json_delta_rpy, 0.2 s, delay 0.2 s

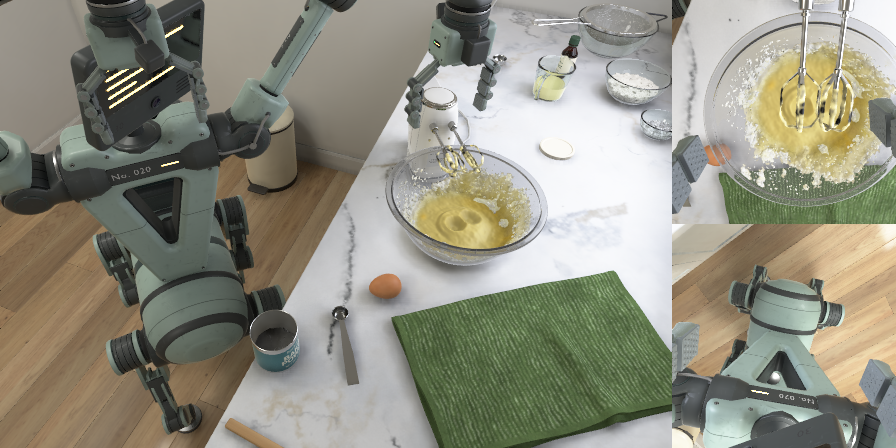R 330 43 303, 0 0 -100, 0 -100 0, 116. L 389 496 241, 0 0 -100, 0 100 0, 116. Camera 960 48 720, -63 27 -73, 39 92 0

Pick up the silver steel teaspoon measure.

{"right": {"position": {"x": -8.9, "y": -8.1, "z": 0.0}}, "left": {"position": {"x": 2.3, "y": 0.1, "z": -1.9}, "rotation": {"roll": 1.3, "pitch": 0.5, "yaw": -3.0}, "grip": 0.78}}
